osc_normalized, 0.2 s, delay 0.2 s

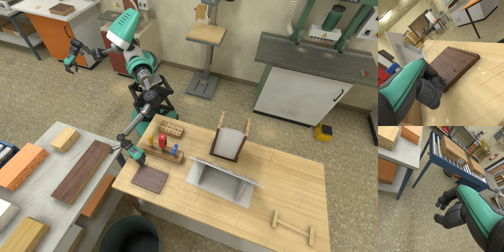R 536 -83 226, 4 0 -100, 95 31 3, 16, tips 15 31 125, 24 62 126, 6 62 125, -10 40 66, -21 39 59. L 316 814 26, -14 32 -94, 39 -86 -35, 0, tips 21 -44 81, 16 -54 126, 6 -44 74, -10 -40 67, -22 -39 60. Base. Camera 312 1447 1209, -29 -53 -80, -89 45 3

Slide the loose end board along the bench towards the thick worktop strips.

[0.000, 0.000, 0.000, 0.000, 0.000, 0.000, 0.67, 0.000, 0.000, 0.000, 0.000, 0.000, 0.000, 0.000, 0.000, 0.000, 0.000, 0.000, 0.000, 0.000, 0.000, 0.000, 0.043, -0.088, 0.000, 0.000, 0.000, 0.000, 1.00, 0.000, 0.000, 0.000, 0.001, 0.008, -0.006, 0.000, 0.000, 0.000, 0.000, 0.000, 0.000, 0.000, 0.000, 0.000, 0.000, 0.000, 0.000]
